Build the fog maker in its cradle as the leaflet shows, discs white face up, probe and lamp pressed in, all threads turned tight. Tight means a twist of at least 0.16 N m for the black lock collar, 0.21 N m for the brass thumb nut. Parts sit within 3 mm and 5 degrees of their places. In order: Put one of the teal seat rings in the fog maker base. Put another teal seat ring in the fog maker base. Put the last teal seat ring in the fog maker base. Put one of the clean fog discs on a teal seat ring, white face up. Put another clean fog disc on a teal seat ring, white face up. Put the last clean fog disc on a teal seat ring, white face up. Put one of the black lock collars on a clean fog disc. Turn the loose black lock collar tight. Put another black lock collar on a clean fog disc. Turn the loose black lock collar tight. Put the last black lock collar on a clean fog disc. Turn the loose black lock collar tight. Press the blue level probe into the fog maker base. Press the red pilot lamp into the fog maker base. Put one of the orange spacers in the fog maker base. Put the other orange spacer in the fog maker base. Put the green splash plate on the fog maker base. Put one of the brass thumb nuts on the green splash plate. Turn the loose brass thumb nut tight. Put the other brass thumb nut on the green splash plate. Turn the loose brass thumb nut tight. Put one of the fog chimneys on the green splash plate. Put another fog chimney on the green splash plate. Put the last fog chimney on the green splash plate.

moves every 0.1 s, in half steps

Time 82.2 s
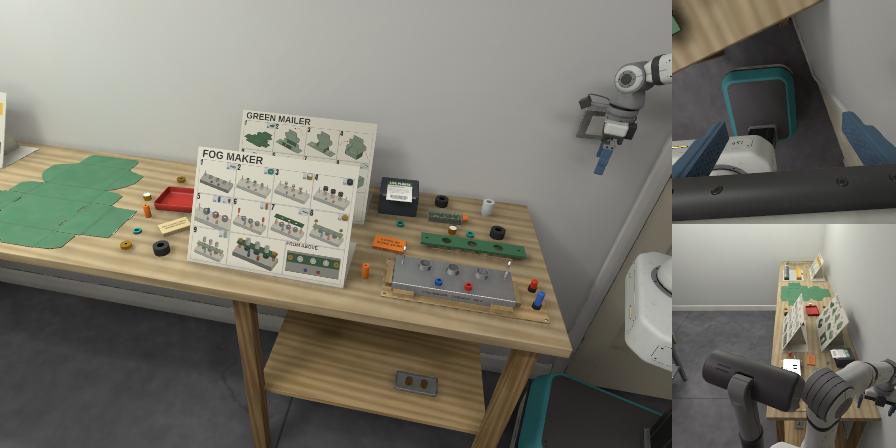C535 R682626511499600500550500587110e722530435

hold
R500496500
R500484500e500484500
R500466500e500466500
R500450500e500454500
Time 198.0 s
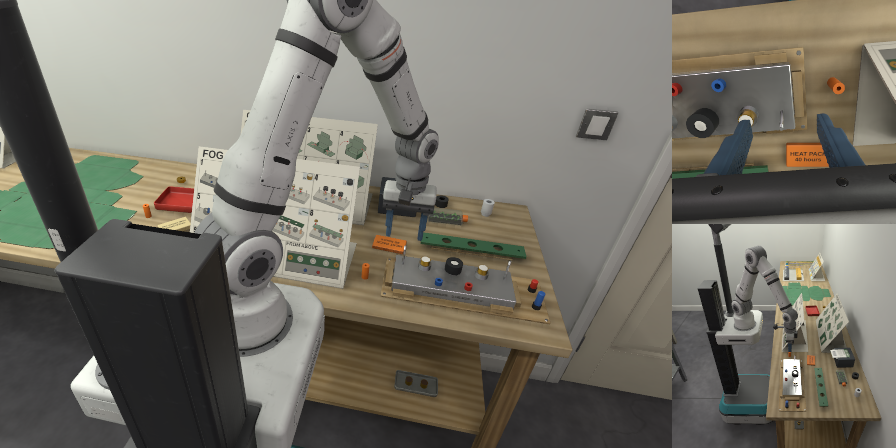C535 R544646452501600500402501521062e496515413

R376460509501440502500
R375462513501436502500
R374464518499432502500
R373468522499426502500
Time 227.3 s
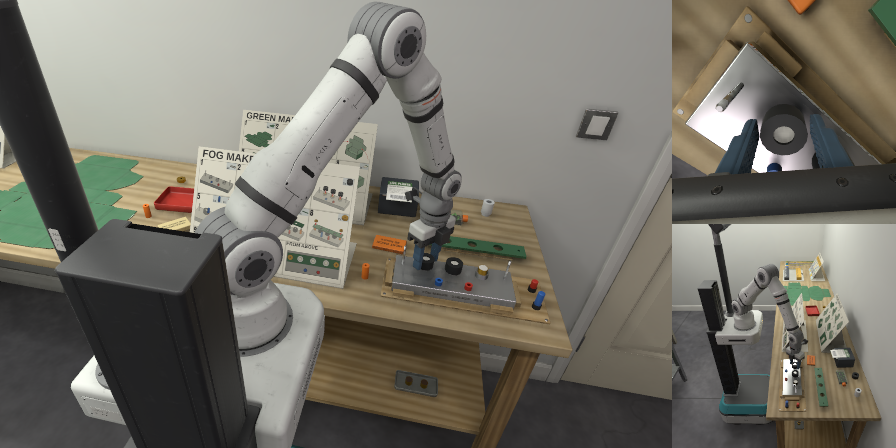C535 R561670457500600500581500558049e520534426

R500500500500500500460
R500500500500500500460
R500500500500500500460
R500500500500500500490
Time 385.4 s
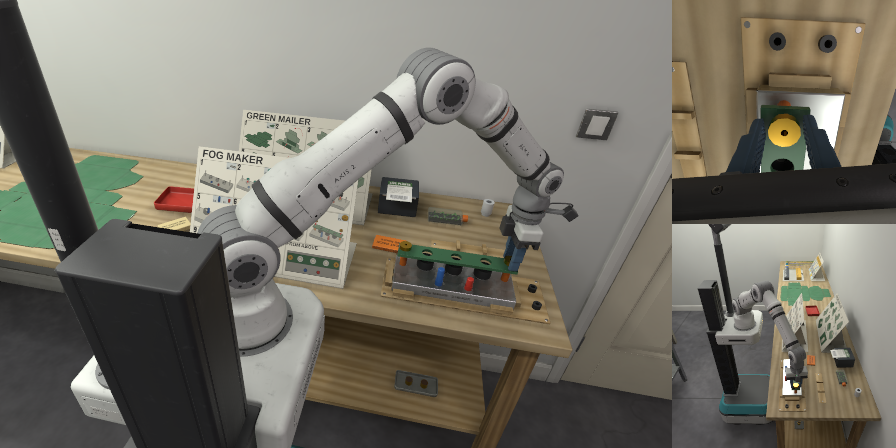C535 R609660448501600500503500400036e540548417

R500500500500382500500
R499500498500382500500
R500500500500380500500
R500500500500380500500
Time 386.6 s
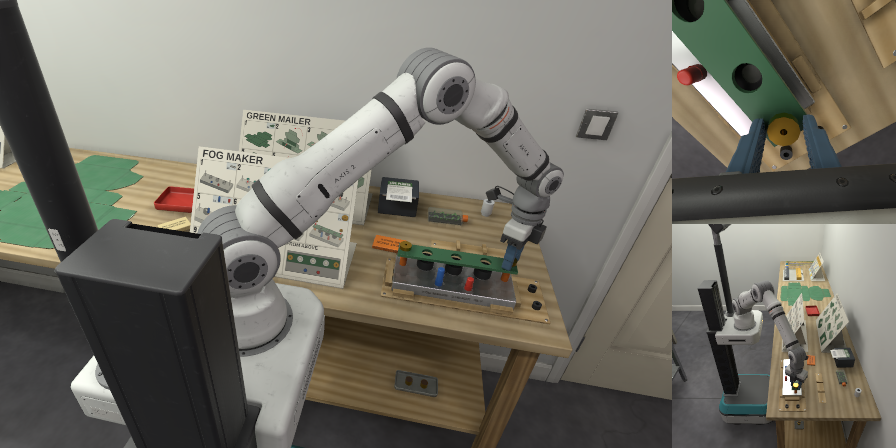C535 R609661447501600500559500581036e539548417

R500500500501398502500
R500498500500430500500
R500500500500462500500
hold
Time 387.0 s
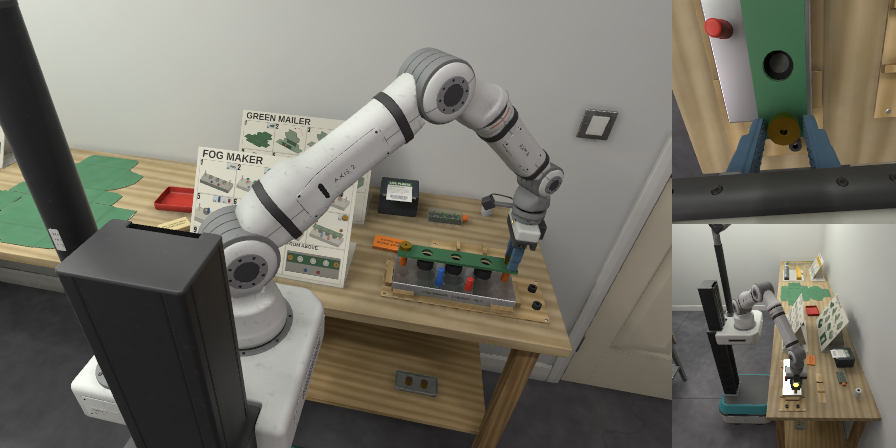C535 R609661447500600500519500598036e539548417

R500500500500496500500
hold
R500498500500500500464
hold
R500500500
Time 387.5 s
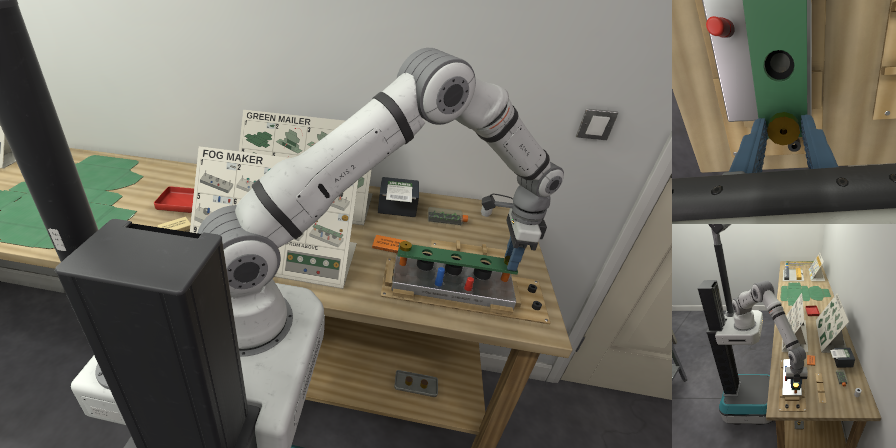C535 R609660447500600500518500598028e540548417

hold
hold
hold
R500500500500524500500
R500500500500568500500
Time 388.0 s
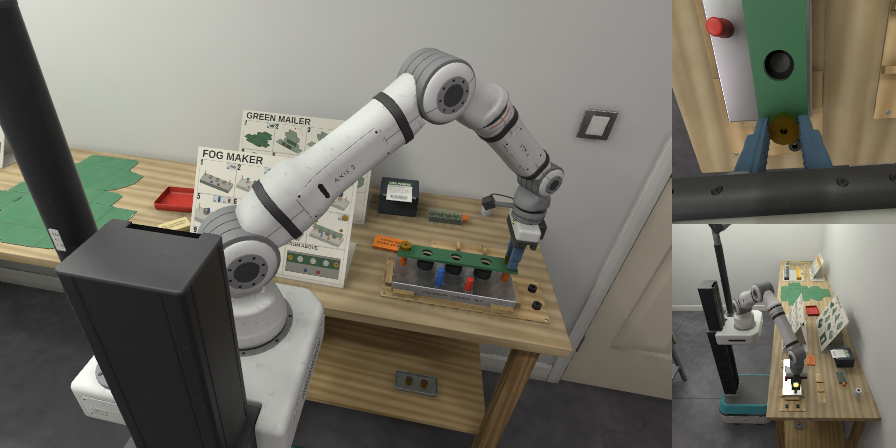C535 R609660447500600500519500598027e540548417

R500500500500602500500
R500500500500616500500
R500500500500618500500
R500500500500618500500
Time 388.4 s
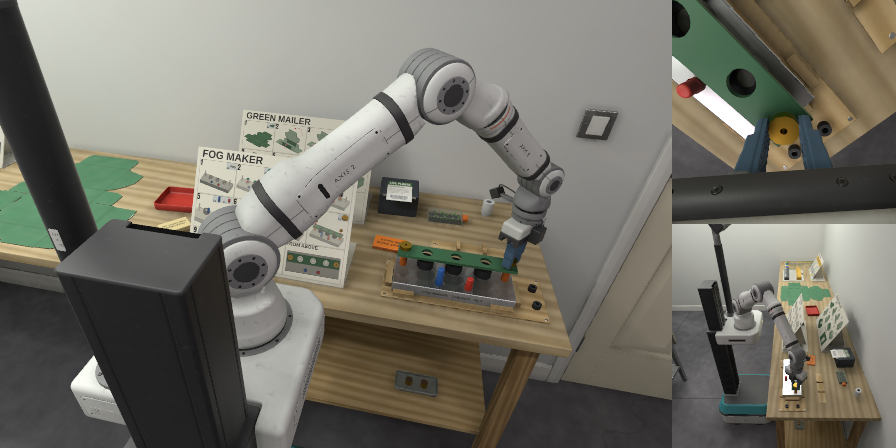C535 R609660447500600500583500555027e540548417

R501500502499616498500
R501500502499616498500
R501500502500616500500
R501500502500618500500
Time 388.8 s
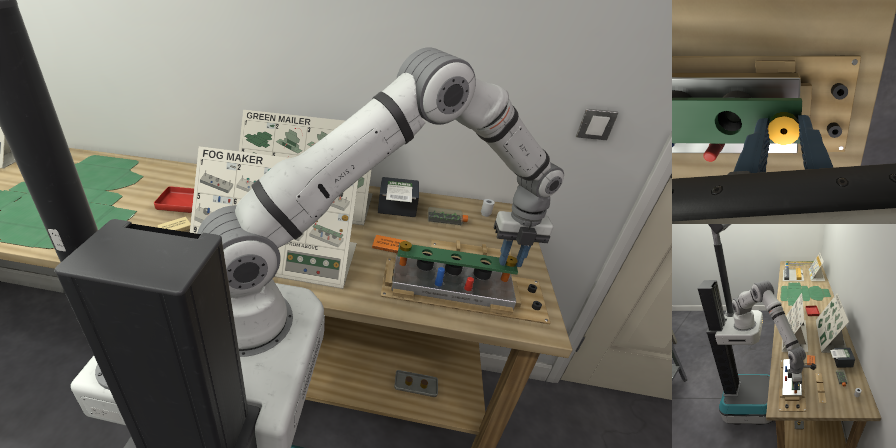C535 R609661447500600500599500488027e540548417

R502500501499618498500
R502500501499618498500
R502500501499616498500
R502500501499616498500
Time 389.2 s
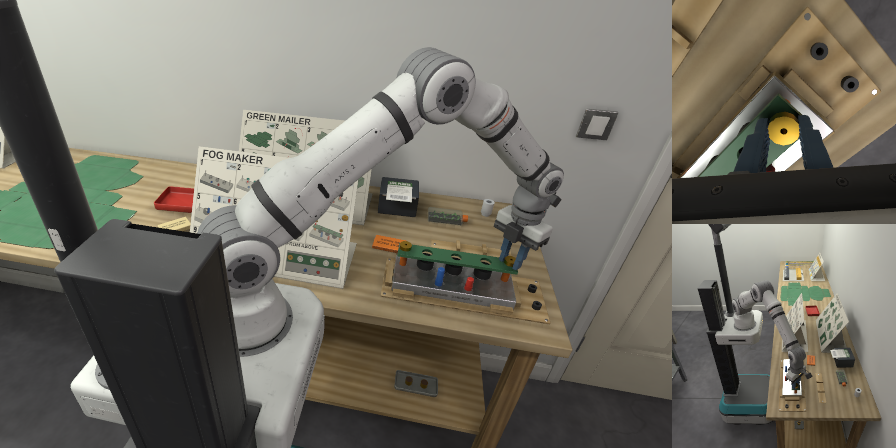C535 R609661447500600500559500419027e539548417

R504500501499616498500
R504500501499618498500
R504500499499618498500
R504500499498618501500
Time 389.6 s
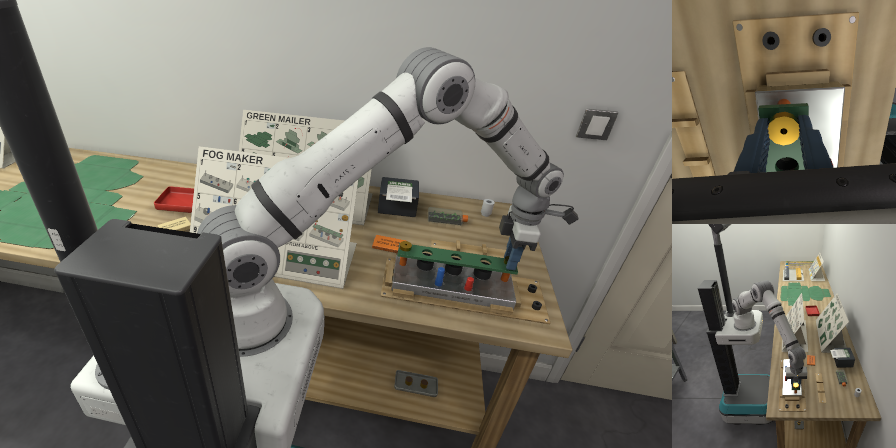C535 R609661448500600501473501404027e539548417

R504500499498616501500
R504500499498616499500
R503500497498616499500
R503500497498618499500
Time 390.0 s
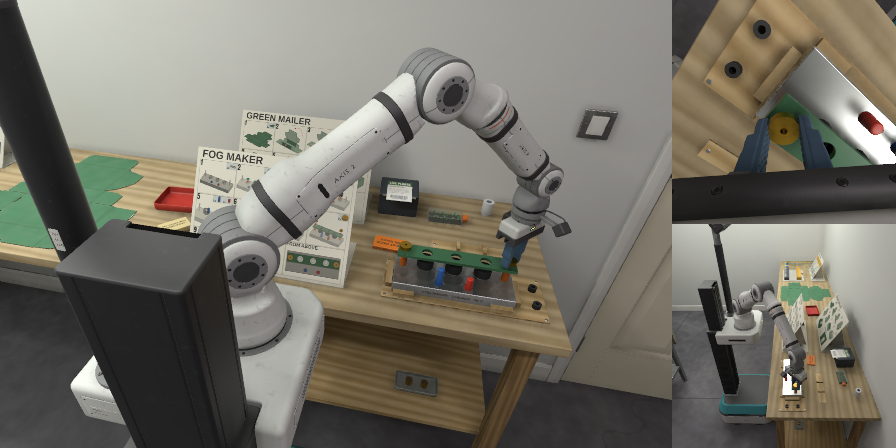C535 R609661448500600501412500453027e540548417

R503500497500618500500
R501500498498618501500
R501500498498616501500
R501500498498616501500
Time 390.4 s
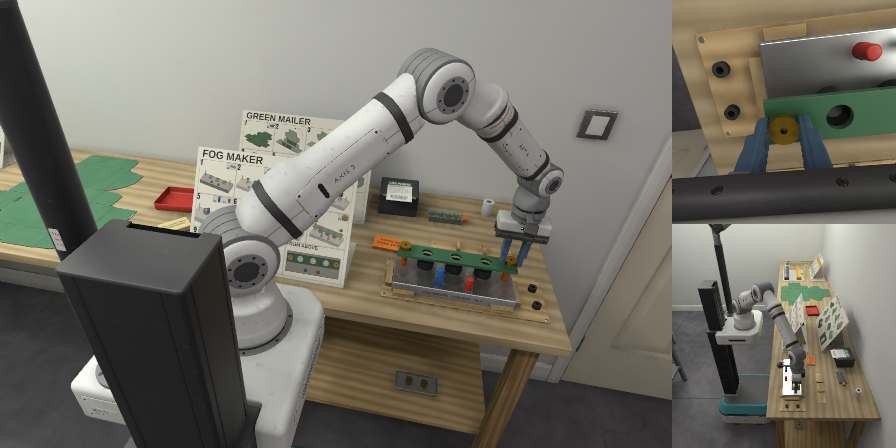C535 R609661448500600501403500523027e540548417

R501500498498606501500
R501500498498586501500
R499500498498558501500
R499500498500528500500
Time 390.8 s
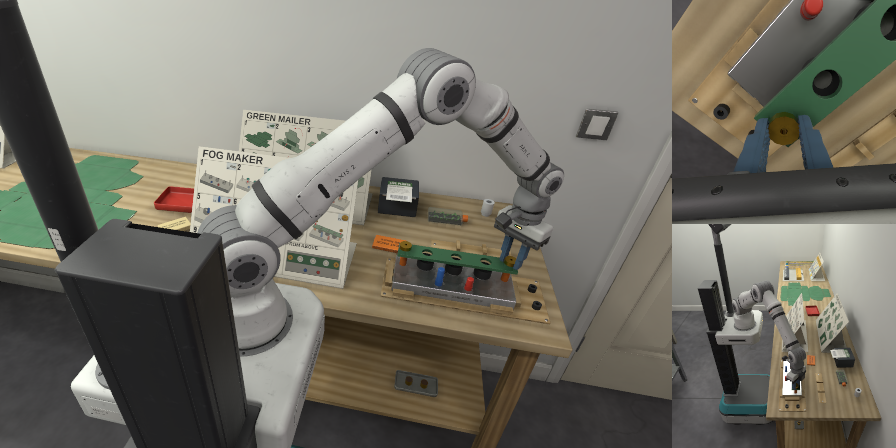C535 R609661448500600501441500581027e540548417

hold
hold
R499500498500500500510
R499500498500500500509
hold
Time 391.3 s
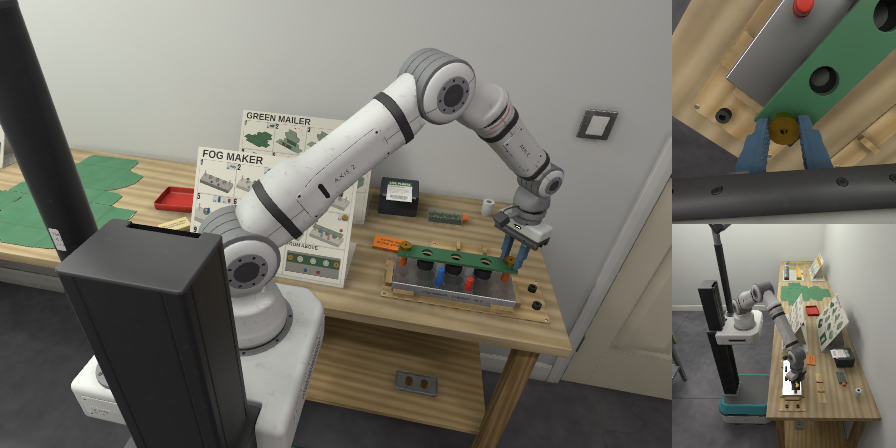C535 R609661448500600501444500583028e540548417

hold
R500500500500492500500
R500500500500454500500
R500500500500410500500
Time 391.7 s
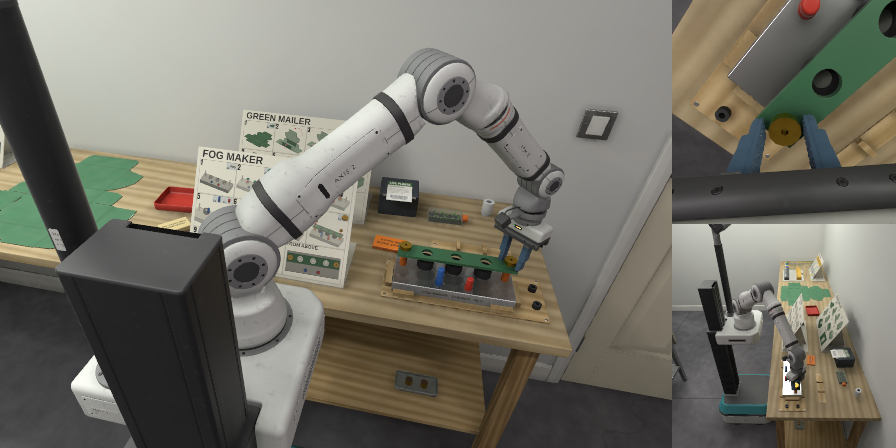C535 R609661447500600501441500580036e540548417

R500500500500386500500
R500500500500382500500
R500500500500380500500
R500500500500380500500
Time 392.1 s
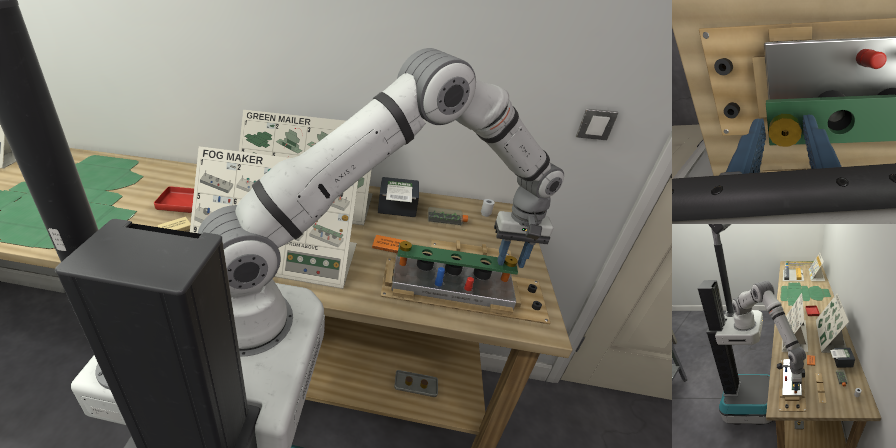C535 R609661447500600500400500506036e540548417

R500500500500380500500
R500500500500382500500
R500498500500382500500
R500498500500380500500
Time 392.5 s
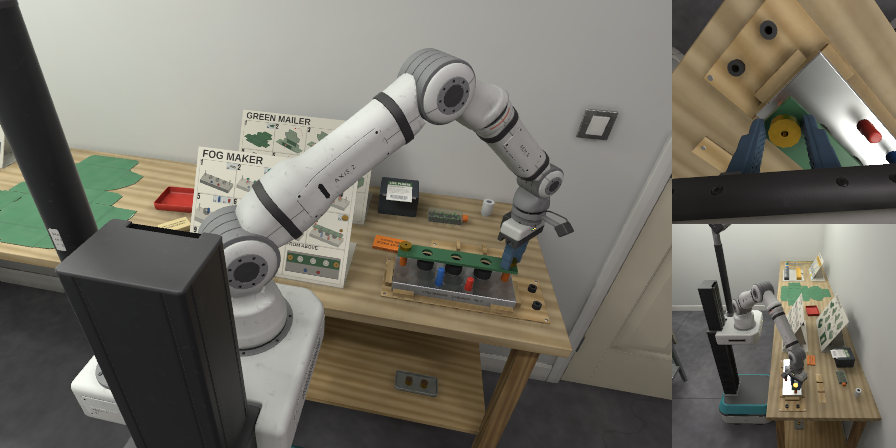C535 R609661447501600500421501438036e540548417

R500500500500380500500
R500500500501380502500
R500500500501382502500
R500500500500382500500
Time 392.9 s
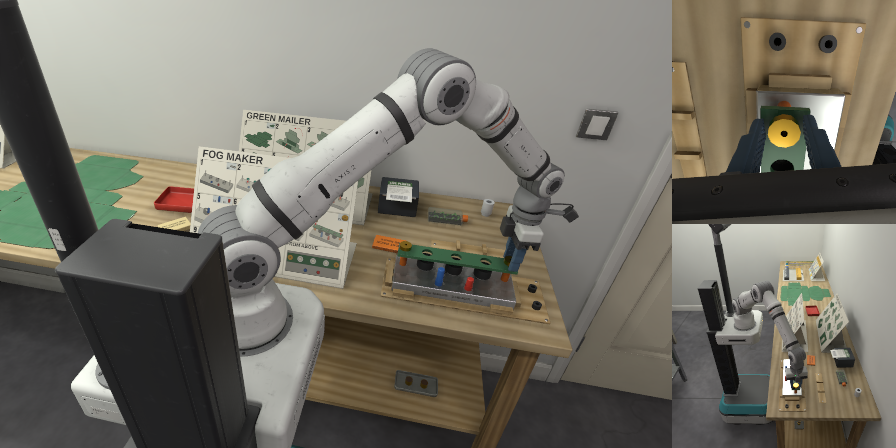C535 R609661447500600501503501400036e540548417

R500500500500382500500
R500500500500380500500
R500500500500380500500
R499500498500380500500
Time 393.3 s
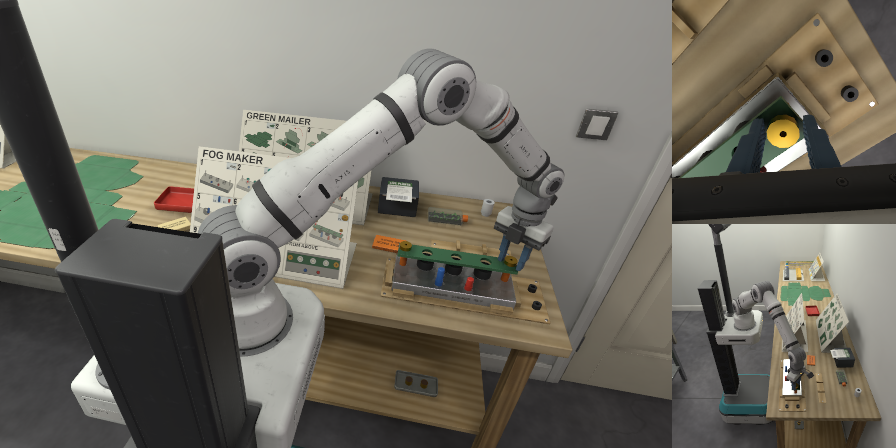C535 R609661447500600500576500434036e540548417

R498498501500382500500
R500498500500382500500
R500500500500380500500
R500500500500380500500
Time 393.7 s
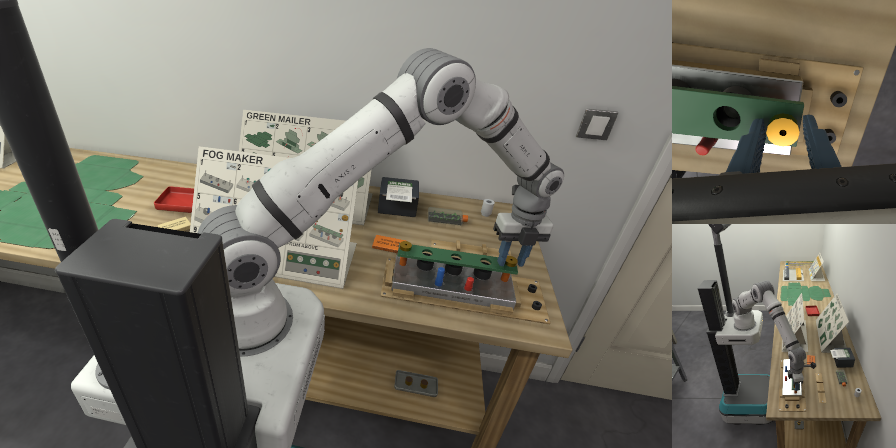C535 R609661447500600500599500511036e540548417

R500500500500382500500
R500500500500382500500
R500500500500380500500
R500500500500386500500
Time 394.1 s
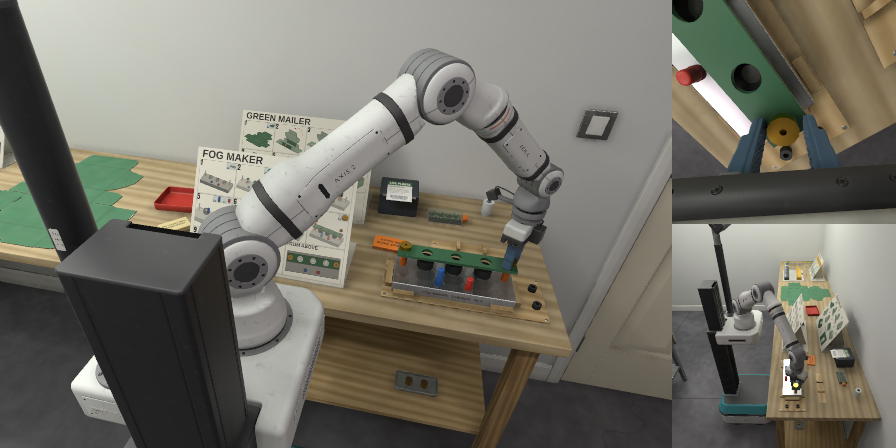C535 R609661447500600500559500581036e540548417

R500500500500414500500
R499500498500446500500
R499500498500474500500
hold
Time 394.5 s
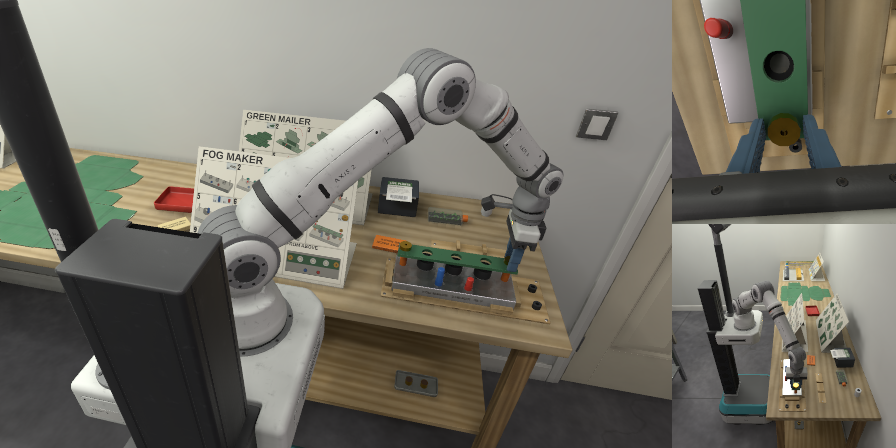C535 R609661447500600500519500598036e540548417

R500498500
R500498500500502500464
hold
R500500500
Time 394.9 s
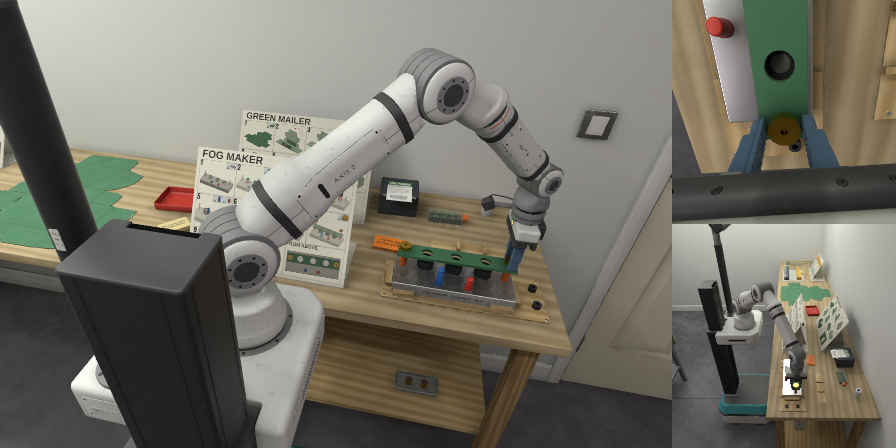C535 R609661447500600500519500598034e540548417

hold
hold
hold
R500500500500506500500
R500500500500544500500
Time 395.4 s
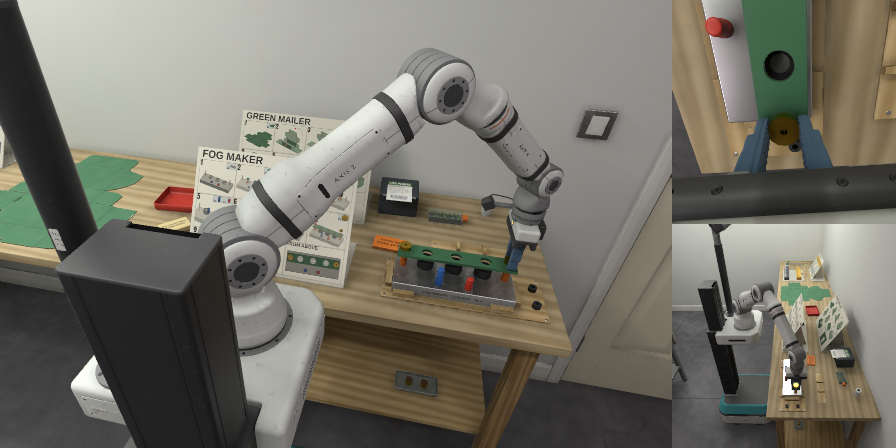C535 R609661447500600500520500598027e540548417

R500500500500586500500
R500500500500612500500
R500500500500616500500
R500500500500618500500
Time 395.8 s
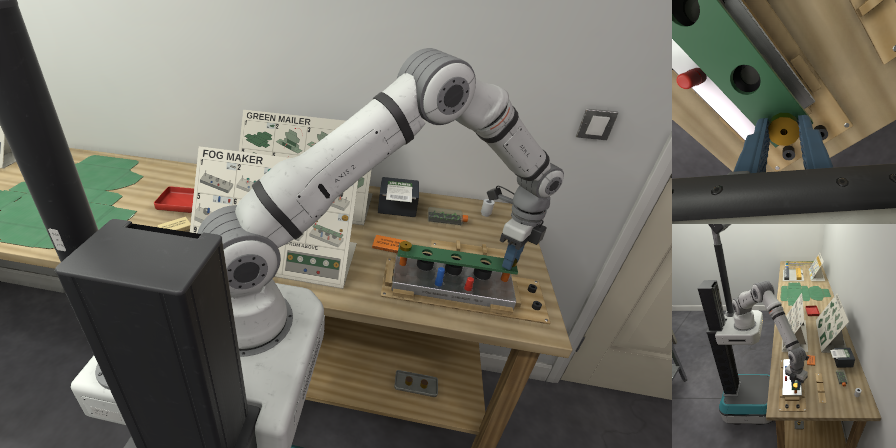C535 R609661447500600500577500564027e540548417

R500500500500618500500
R500500500500618500500
R501500502499616498500
R502500501499616498500
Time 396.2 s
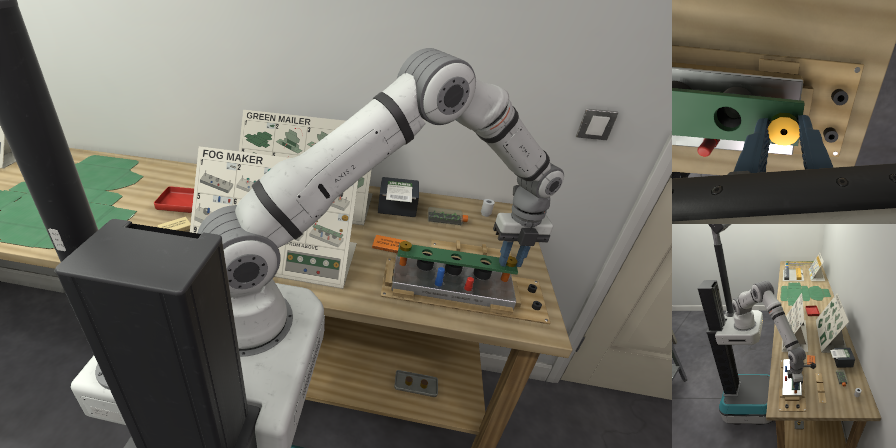C535 R609661447500600500599500488027e540548417

R502500501500616500500
R502500501499618498500
R502500501499618498500
R502500501499618498500
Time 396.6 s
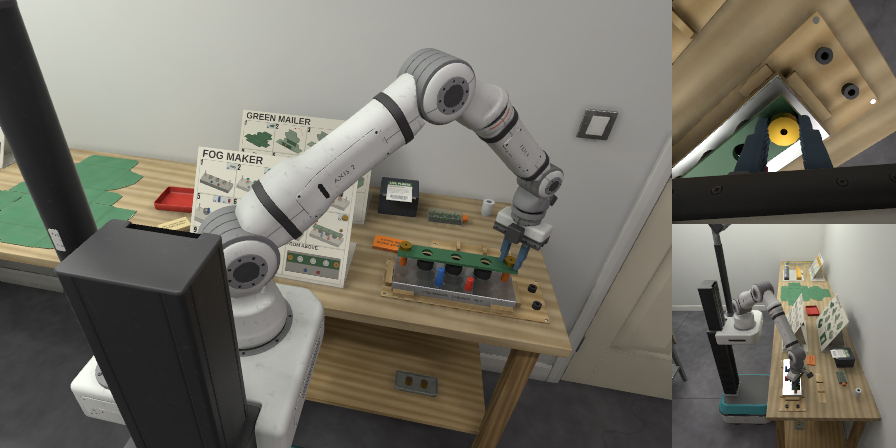C535 R609661447500600500559500420027e540548417

R502500501499616498500
R502500499499616498500
R502500499499616498500
R502500499498618501500
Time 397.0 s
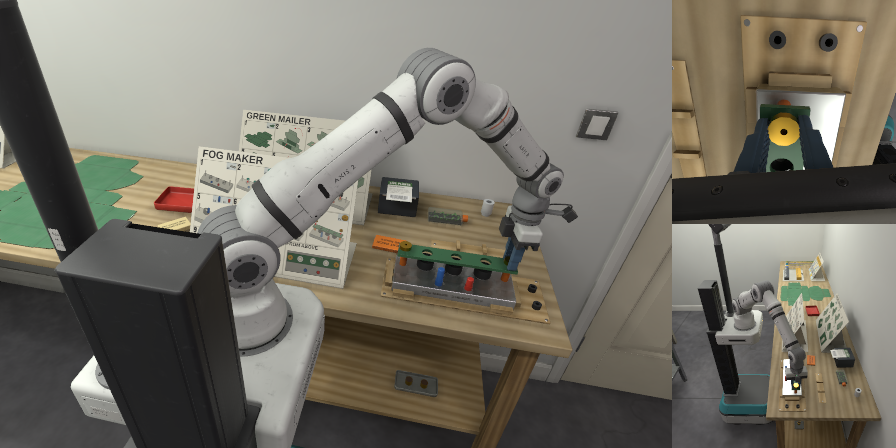C535 R609661447500600501483501401027e540548417

R504500499498618501500
R504500499498618499500
R502500499498616499500
R502500499498616499500
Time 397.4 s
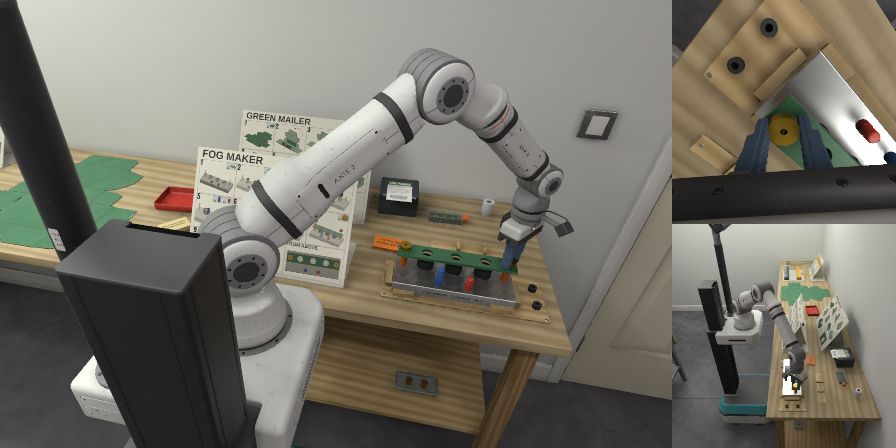C535 R609661448500600501417500445027e540548417

R501500498500618500500
R501500498500618500500
R501500498500616500500
R501500498500616500500
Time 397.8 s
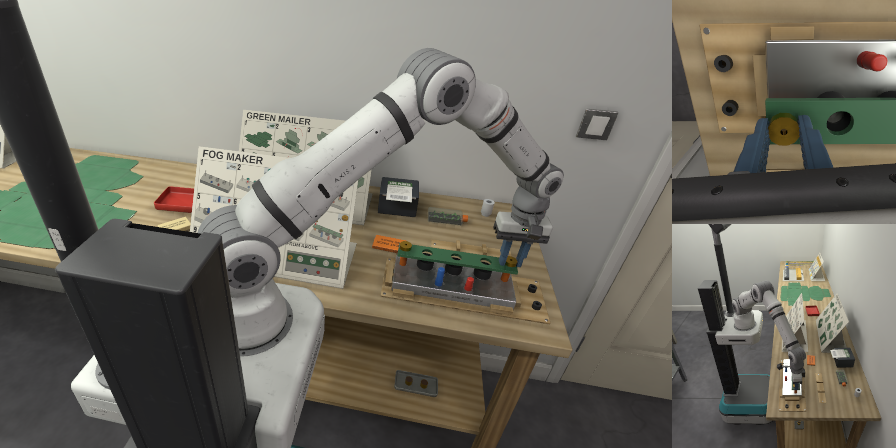C535 R609661448500600501403500522027e540548417

R501500498498614501500
R501500498498598501500
R501500498500574500500
R499500498500542500500
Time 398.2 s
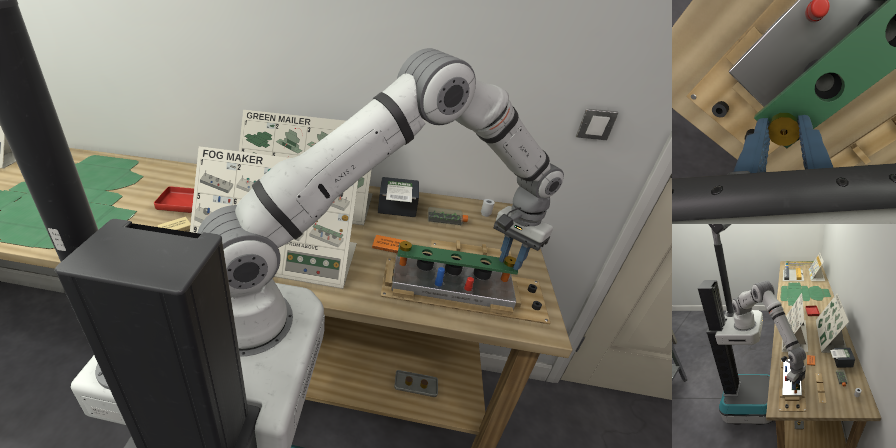C535 R609661448500600501438500578027e540548417

hold
hold
hold
R499500498500500500510
R499500498500500500509
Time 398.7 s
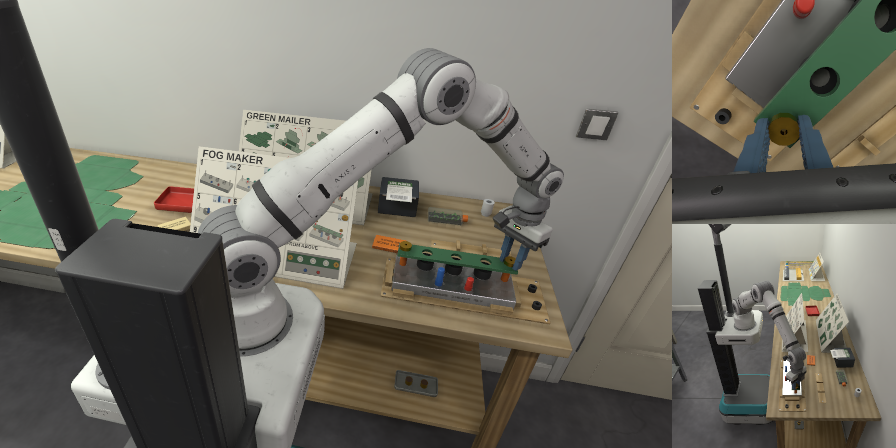C535 R609661448500600501444500583027e540548417

hold
R500500500
R501500502500476500500
R500500500500436500500
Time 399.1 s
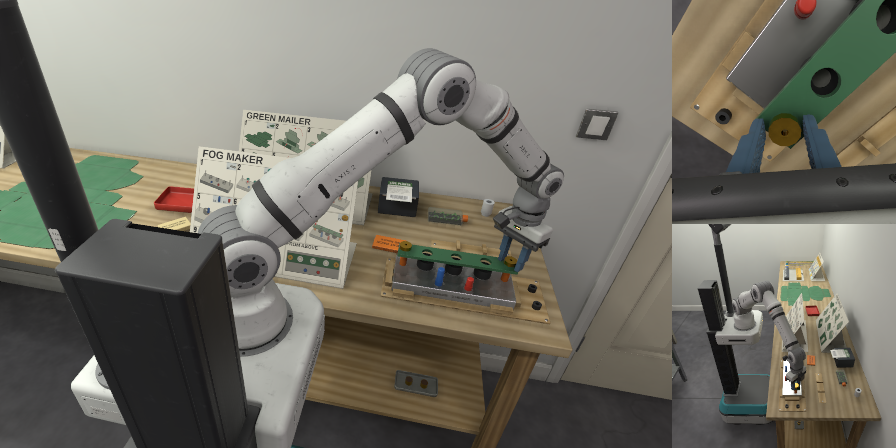C535 R609661447500600501443500582036e540548417

R500500500500404500500
R500500500500392500500
R500500500500390500500
R500500500500390500500
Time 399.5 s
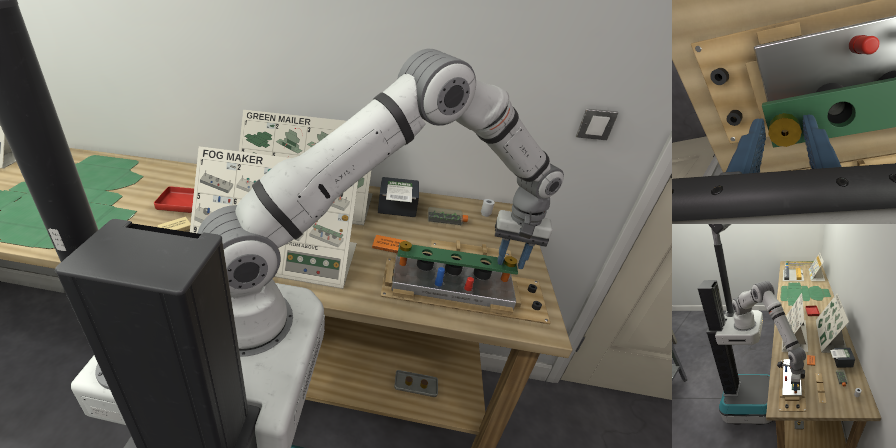C535 R609661447500600500402500522036e540548417

R500498500500390500500
R500498500500390500500
R500500500500390500500
R500500500500390500500
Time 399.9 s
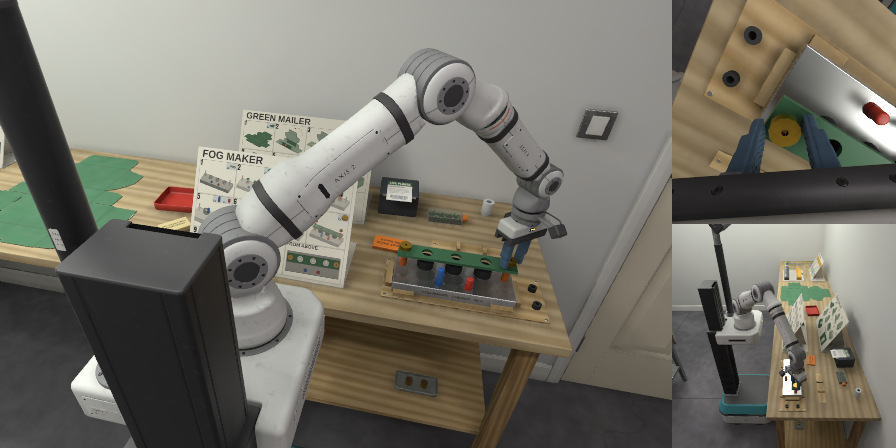C535 R609661447501600500414501448036e540548417

R500500500500390500500
R500500500500388500500
R499500498501390502500
R499500498501390502500
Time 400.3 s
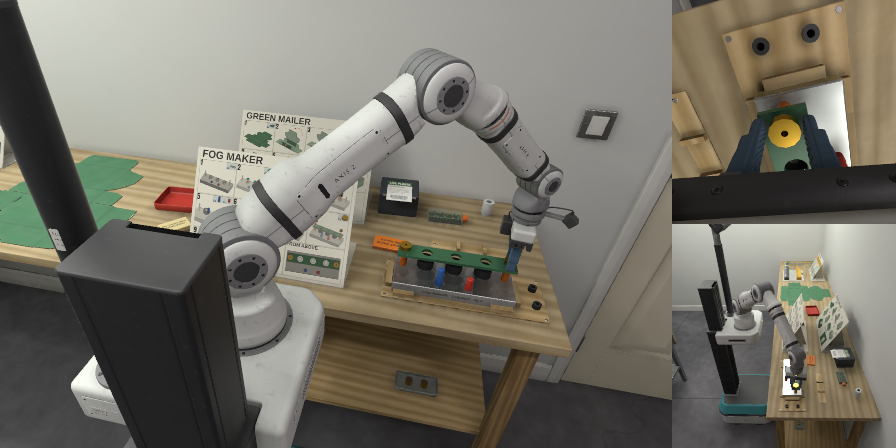C535 R609661448501600500465501406036e540548417

R500500500500390500500
R500500500500390500500
R500498500500390500500
R500500500500390500500
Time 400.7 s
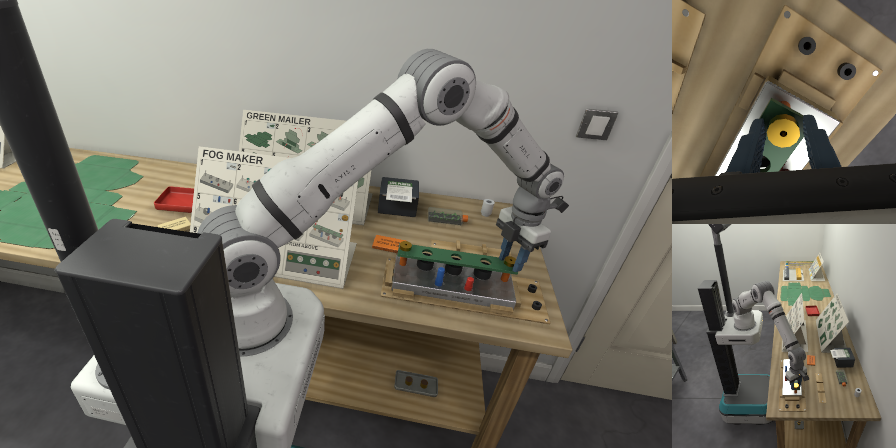C535 R609661447500600500548500412036e540549417

R500500500500390500500
R498500501500390500500
R500500500500390500500
R500500500500390500500
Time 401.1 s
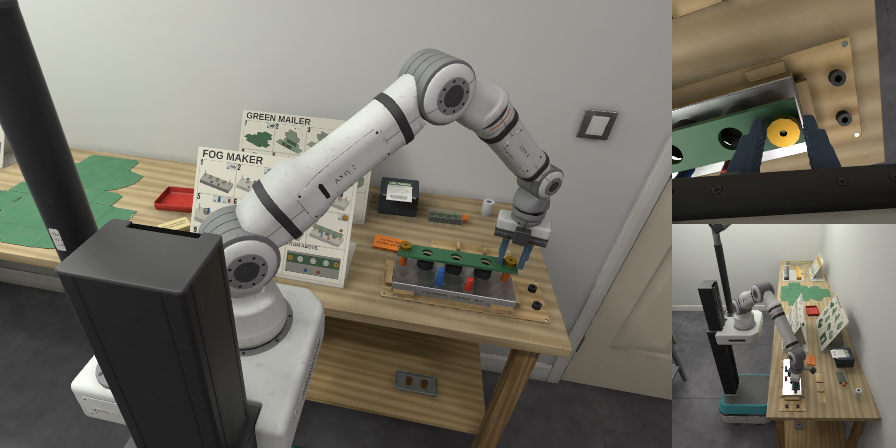C535 R609661447500600500595500470036e540548417

R500500500500390500500
R500498500500390500500
R500500500500406500500
R500500500500432500500
